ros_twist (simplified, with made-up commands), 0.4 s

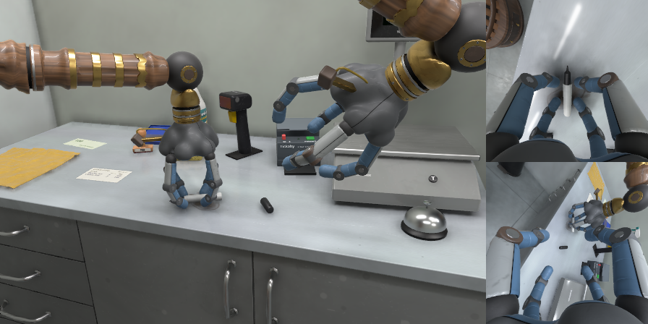R 702 -126 208, 14 78 -61, 98 0 22, 99, tips 0 -59 179, 59 0 179, 0 59 179, -59 0 179. L 776 164 18, 1 0 -100, 16 99 0, 46, tips 0 33 179, 33 0 179, 0 -33 179, -33 0 179. Camera 82 -337 430, 82 44 -36, 46 -89 -3

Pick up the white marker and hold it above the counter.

right_twist: {linear: {x: -0.001, y: 0.000, z: 0.001}, angular: {x: 0.00, y: 0.00, z: 0.00}}
right_gripper: {position: 0.099}
right_thumb: {thumb_x: 0.000, thumb_y: 0.000, thumb_z: 0.000}
right_index: {index_x: 0.000, index_y: 0.000, index_z: 0.000}
right_middle: {middle_x: 0.000, middle_y: 0.000, middle_z: 0.000}
right_ring: {ring_x: 0.000, ring_y: 0.000, ring_z: 0.000}
left_twist: {linear: {x: 0.000, y: 0.001, z: -0.008}, angular: {x: 0.00, y: 0.00, z: 0.00}}
left_gripper: {position: 0.027}
left_thumb: {thumb_x: 0.000, thumb_y: -0.021, thumb_z: -0.005}
left_index: {index_x: -0.026, index_y: 0.000, index_z: -0.007}
left_middle: {middle_x: 0.000, middle_y: 0.027, middle_z: -0.007}
left_ring: {ring_x: 0.028, ring_y: 0.000, ring_z: -0.006}
